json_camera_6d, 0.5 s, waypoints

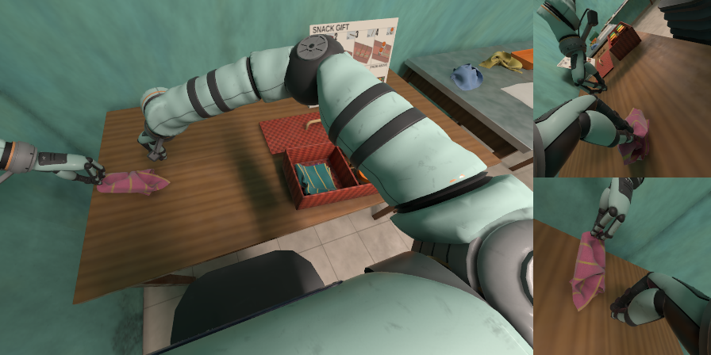R -302 -61 514, -4 51 86, -93 -33 15, 0, tips 12 35 104, 19 41 105, 3 41 104. L -444 9 466, -4 51 86, -87 40 -27, 0, tips 11 -34 105, 17 -40 105, 3 -41 106. Base. Head -17 52. Camera 543, 4 -51 -86
{"right": {"position": [-0.302, -0.061, 0.514], "rotation": [-0.362, 0.793, -0.491, -0.931, -0.329, 0.155], "gripper": 0.000, "thumb": [0.012, 0.035, 0.104], "index": [0.019, 0.041, 0.105], "middle": [0.003, 0.041, 0.104]}, "left": {"position": [-0.444, 0.009, 0.466], "rotation": [0.483, 0.761, -0.433, -0.875, 0.399, -0.275], "gripper": 0.000, "thumb": [0.011, -0.034, 0.105], "index": [0.017, -0.040, 0.105], "middle": [0.003, -0.041, 0.106]}, "base": [0.000, 0.000, 0.000], "head": [-0.300, 0.902]}

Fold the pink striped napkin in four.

{"right": {"position": [-0.307, -0.056, 0.519], "rotation": [-0.451, 0.754, -0.478, -0.891, -0.407, 0.199], "gripper": 0.024, "thumb": [0.012, 0.020, 0.104], "index": [0.019, 0.058, 0.106], "middle": [0.003, 0.057, 0.105]}, "left": {"position": [-0.444, 0.010, 0.466], "rotation": [0.483, 0.761, -0.432, -0.875, 0.399, -0.275], "gripper": 0.000, "thumb": [0.015, -0.052, 0.098], "index": [0.016, -0.031, 0.101], "middle": [0.004, -0.035, 0.103]}, "base": [0.000, 0.000, 0.000], "head": [-0.299, 0.902]}
